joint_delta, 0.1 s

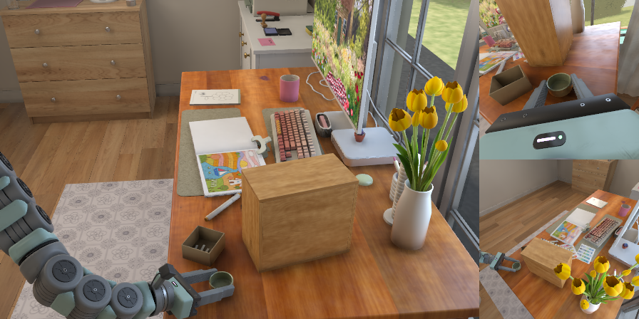R joints 42 4 -11 10 51 -24 60, 612 185 20, 48 81 -34, 86 -51 0, 56. Torso joints 401. Base. Camera 965 -539 838, -32 79 -52, 93 37 -1

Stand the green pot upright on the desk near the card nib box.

R499500500501498500502517 B500500500
